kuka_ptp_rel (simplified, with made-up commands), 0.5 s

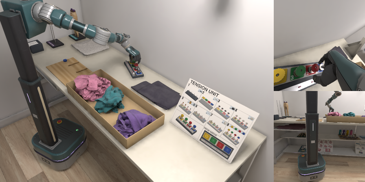R joints 41 61 -64 75 34 -73 106, 507 -521 895, -1 -1 -100, 17 -98 0, 27, tips 15 18 124, 15 76 126, 6 44 72, -10 41 63, -22 40 57. Torso joints 853. Base. Camera -909 -1329 1827, 70 39 -60, 49 -87 0

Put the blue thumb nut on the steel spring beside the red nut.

PTP_REL {A1 -1.36, A2 2.50, A3 -3.51, A4 20.26, A5 -4.45, A6 -7.06, A7 5.95}
GRIP(27.6)
SET_ring({ring_x 0.0, ring_y -0.9, ring_z 1.6})
SET_little({little_x -0.1, little_y 0.0, little_z 1.2})
